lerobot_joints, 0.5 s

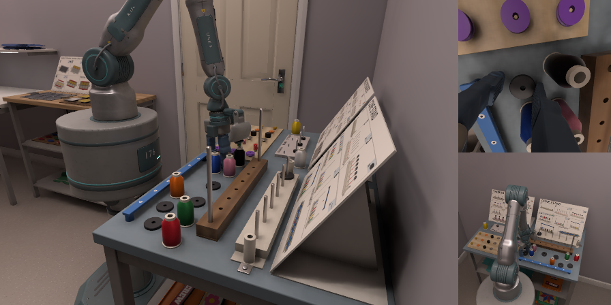R joints -1 35 133 -32 7 153, 444 -11 15, 11 -6 -99, 86 -50 13, 51. Torso joints 236. Base. Camera 716 -834 395, -27 89 -37, 95 30 1
{"j1.pos": -0.7, "j2.pos": 35.4, "j3.pos": 132.5, "j4.pos": -32.3, "j5.pos": 6.6, "j6.pos": 153.0, "grip.pos": 57, "t1.pos": 236.1, "forward.pos": 0.0, "left.pos": 0.0, "turn_left.pos": 0.0}

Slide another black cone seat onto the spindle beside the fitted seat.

{"j1.pos": -0.6, "j2.pos": 35.9, "j3.pos": 132.1, "j4.pos": -34.0, "j5.pos": 6.6, "j6.pos": 154.5, "grip.pos": 32, "t1.pos": 235.4, "forward.pos": 0.0, "left.pos": 0.1, "turn_left.pos": 0.1}
